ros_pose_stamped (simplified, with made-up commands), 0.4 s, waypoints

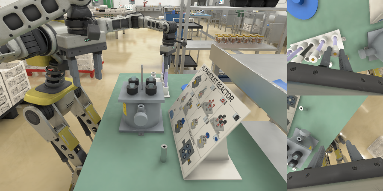R 356 -310 331, 0 0 -100, -43 -90 0, 58. L 474 296 190, 0 0 -100, -25 -97 0, 22. Base. Camera 641 -725 523, -26 85 -45, 96 29 1
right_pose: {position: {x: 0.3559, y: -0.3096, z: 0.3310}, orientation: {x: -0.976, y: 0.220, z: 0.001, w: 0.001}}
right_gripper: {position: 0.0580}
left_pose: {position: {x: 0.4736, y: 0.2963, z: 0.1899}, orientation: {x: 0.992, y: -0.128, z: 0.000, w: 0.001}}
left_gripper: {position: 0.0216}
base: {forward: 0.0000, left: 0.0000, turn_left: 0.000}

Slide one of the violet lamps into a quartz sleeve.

left_pose: {position: {x: 0.4736, y: 0.2963, z: 0.2101}, orientation: {x: 0.992, y: -0.128, z: 0.000, w: 0.001}}
left_gripper: {position: 0.0000}
